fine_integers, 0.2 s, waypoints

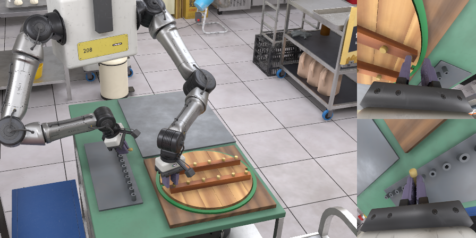R 289 -30 932, 0 40 -92, 75 -61 -27, 6. L 547 28 929, -1 0 -100, 0 -100 0, 24. Base. Camera 1705 -666 1982, -73 46 -51, 52 85 1
28905,-3012,93242,-25097,-11326,-2376,556,54734,2774,92860,-31415,-51,97,2446,0,0,0

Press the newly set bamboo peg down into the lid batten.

34735,-3073,94242,-21612,-14728,-4501,0,52507,2968,94860,-32771,-46,-23,2446,14,-8,3
